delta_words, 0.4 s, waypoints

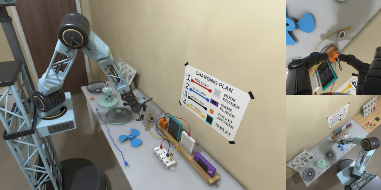R 25 765 1007, 41 84 36, 26 -48 84, 26, tips 0 -26 158, 30 125 157, 0 23 160, -30 125 157. Base. Camera 940, 1 52 86, 100 -2 0

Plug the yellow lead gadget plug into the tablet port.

R right 8 down 22 away 56 tipnear 7 ccw 24 tipright 4 open 1t500500500i500499500m500501500r500500500
